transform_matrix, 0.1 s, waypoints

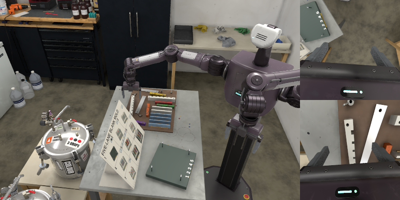R 282 -747 75, 0 0 -100, -63 78 0, 110. L 511 122 404, 0 0 -100, 0 100 0, 110. Base. Camera 1259 277 1162, -59 -51 -62, -65 76 -1
right matrix: -0.778 -0.629 0.001 0.282 -0.629 0.778 0.005 -0.747 -0.004 0.003 -1.000 0.075; gripper: 0.110
left matrix: -1.000 0.000 -0.002 0.511 0.000 1.000 0.002 0.122 0.002 0.002 -1.000 0.404; gripper: 0.110
base: 0.000 0.000 0.000

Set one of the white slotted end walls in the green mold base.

right matrix: -0.778 -0.628 -0.001 0.281 -0.628 0.778 0.006 -0.746 -0.003 0.005 -1.000 0.075
left matrix: -1.000 0.000 -0.001 0.511 0.000 1.000 0.001 0.122 0.001 0.001 -1.000 0.404
base: 0.000 0.000 0.001
